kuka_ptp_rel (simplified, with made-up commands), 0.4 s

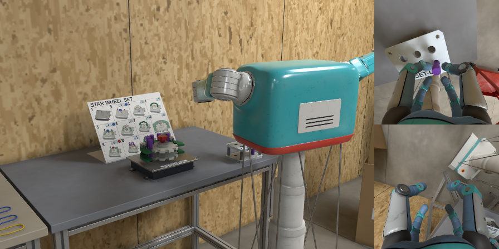R joints 53 102 -70 137 86 -67 -29, 280 -402 1002, 0 -1 -100, 20 98 -1, 56, tips 0 -35 123, 34 0 123, 0 35 123, -34 0 123. L joints 79 5 -74 80 -103 89 37, 367 -87 971, -1 0 -100, 61 -79 -1, 30, tips 0 22 123, 22 0 123, 0 -22 123, -22 0 123. Torso joints 539. Base. Camera -1125 1016 1494, 86 -44 -25, -45 -89 0

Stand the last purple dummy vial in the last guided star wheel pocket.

R: GRIP(55.4)
L: PTP_REL {A1 -1.05, A2 -0.31, A3 -1.10, A4 -0.56, A5 -0.88, A6 -1.15, A7 -0.25}
L: GRIP(21.8)
L: SET_thumb({thumb_x 0.0, thumb_y -4.1, thumb_z 0.0})
L: SET_index({index_x -3.8, index_y 0.0, index_z -0.1})
L: SET_middle({middle_x 0.0, middle_y 4.1, middle_z 0.0})
L: SET_ring({ring_x 4.1, ring_y 0.0, ring_z 0.0})
